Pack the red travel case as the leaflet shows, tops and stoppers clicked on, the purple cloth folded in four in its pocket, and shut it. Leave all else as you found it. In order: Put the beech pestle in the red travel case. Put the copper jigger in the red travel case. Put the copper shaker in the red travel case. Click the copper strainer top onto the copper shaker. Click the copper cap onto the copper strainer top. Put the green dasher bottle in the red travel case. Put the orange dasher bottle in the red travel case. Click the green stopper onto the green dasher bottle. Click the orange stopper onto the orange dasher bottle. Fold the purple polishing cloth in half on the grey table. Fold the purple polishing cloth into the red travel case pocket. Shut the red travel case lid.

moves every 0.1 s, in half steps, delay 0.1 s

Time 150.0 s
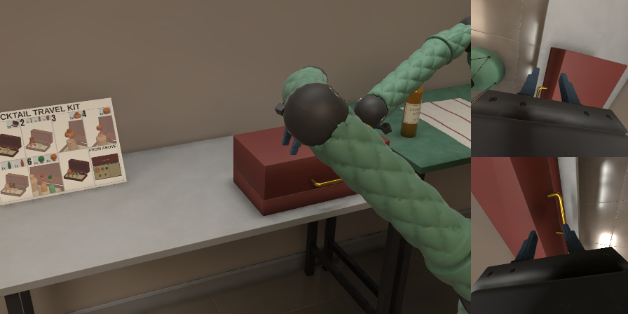C526 R582685635480585549533553422050e689603682 L540672618477597509461483590040e541592489

hold
R503496497
R503496497
hold
hold
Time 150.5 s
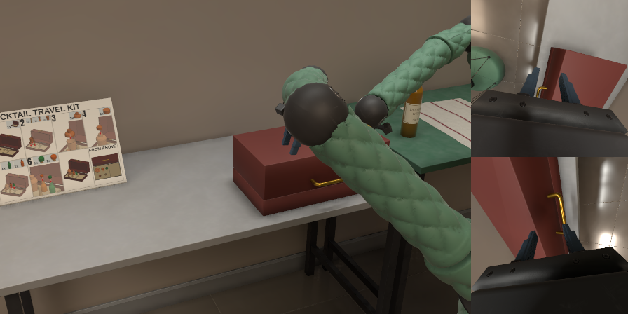C526 R583685635480585549533553422050e690603682 L540672617477597509461482590040e541592489

hold
hold
hold
hold
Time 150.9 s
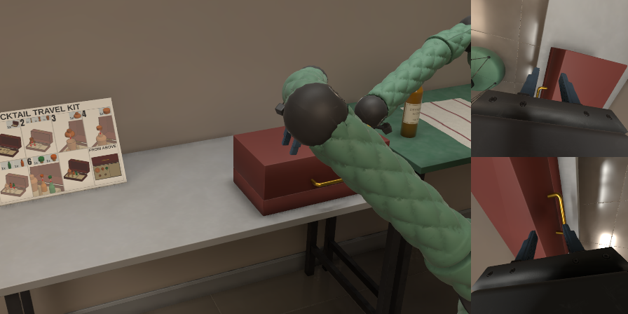C526 R583685635480585549533553422050e690603682 L540672617477597509461483590040e541592489

hold
hold
hold
hold
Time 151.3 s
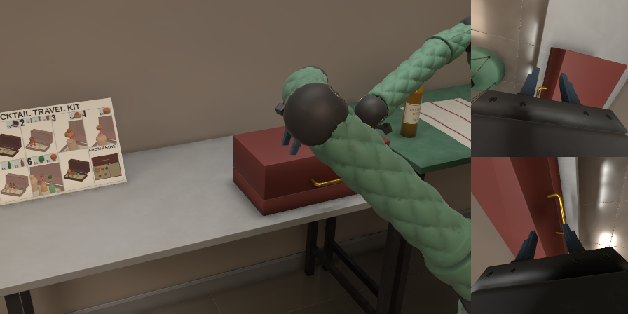C526 R583685635480585549533553422050e690603682 L540672617477597509461483590040e541592489

done
